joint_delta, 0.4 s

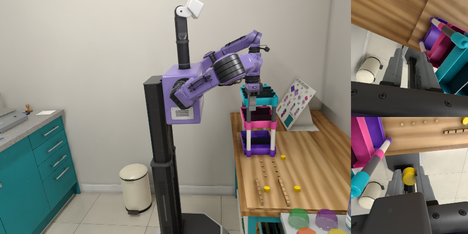R joints 128 42 71 124 -33 -98 100, 373 -105 1141, 0 0 -100, 9 -100 0, 24. L joints 115 73 91 106 -18 -145 -74, 440 360 1218, 0 -1 -100, 24 -97 0, 25. Torso joints 836. Base. Camera 232 -1342 1550, -17 93 -33, 98 15 -9

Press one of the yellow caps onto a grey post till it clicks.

R534347577366626444472477 L500500500500500500500500 B500500500
